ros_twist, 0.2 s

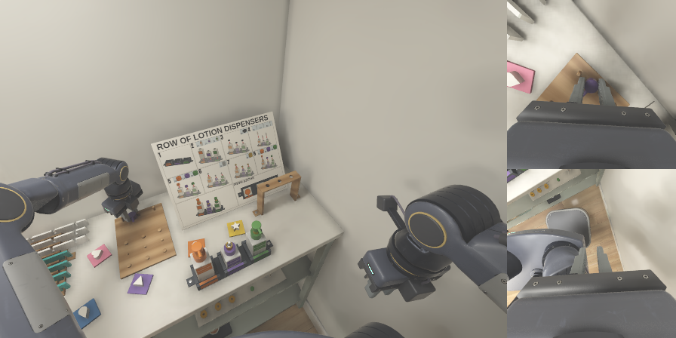R 170 -270 240, 0 0 -100, 0 -100 0, 20. L 593 319 27, 8 12 -99, 83 -56 0, 25. Base. Camera 53 -14 698, 71 -13 -69, -17 -98 0

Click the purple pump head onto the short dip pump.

right_twist: {linear: {x: 0.000, y: 0.000, z: 0.000}, angular: {x: 0.00, y: 0.00, z: 0.00}}
right_gripper: {position: 0.020}
left_twist: {linear: {x: -0.007, y: -0.012, z: 0.135}, angular: {x: 0.00, y: 0.00, z: 0.00}}
left_gripper: {position: 0.014}
cmd_vel: {linear: {x: 0.000, y: 0.000}, angular: {z: 0.00}}
